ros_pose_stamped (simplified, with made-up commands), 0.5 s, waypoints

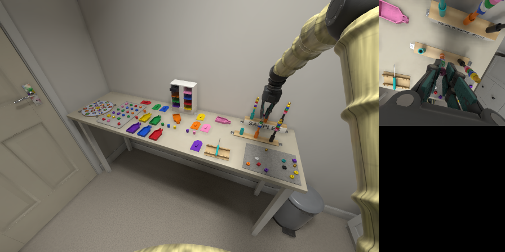R 894 -308 993, 0 0 -100, -24 -97 0, 14. Camera 136 12 1456, 78 11 -62, 14 -99 0
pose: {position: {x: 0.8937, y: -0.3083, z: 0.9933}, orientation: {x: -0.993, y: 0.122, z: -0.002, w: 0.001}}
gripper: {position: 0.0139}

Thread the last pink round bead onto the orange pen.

pose: {position: {x: 0.8944, y: -0.3083, z: 0.9871}, orientation: {x: -0.992, y: 0.124, z: -0.006, w: 0.001}}
gripper: {position: 0.0005}
